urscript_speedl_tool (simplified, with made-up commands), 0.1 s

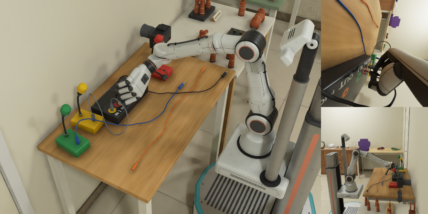R -205 1180 1315, -87 50 1, 0 2 -100, 0, tips 26 51 154, 26 80 156, 9 64 89, -15 61 80, -31 60 72. Base. Camera 1266, 0 69 73, 100 0 0

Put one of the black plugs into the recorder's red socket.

speedl(in_tool([0.044, 0.003, 0.017, 0.00, 0.00, 0.00]), a=5)
rq_move(254)
set_thumb([0.000, 0.000, 0.000])
set_index([0.000, -0.012, -0.002])
set_middle([0.000, 0.000, 0.000])
set_ring([0.000, 0.000, 0.000])
set_little([0.000, 0.000, 0.000])
set_base([0.000, 0.000, 0.00])
